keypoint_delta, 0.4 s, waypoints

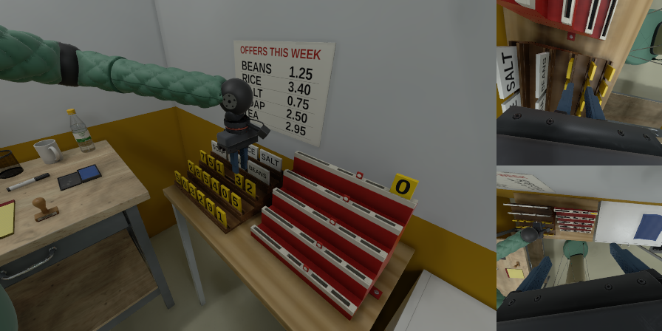R 211 -204 403, 0 100 0, 86 0 -51, 110. L -35 354 563, 0 100 0, -75 0 -66, 22. Camera 474, -1 53 85, 100 3 0

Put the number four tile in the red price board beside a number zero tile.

R499500501 L409563549
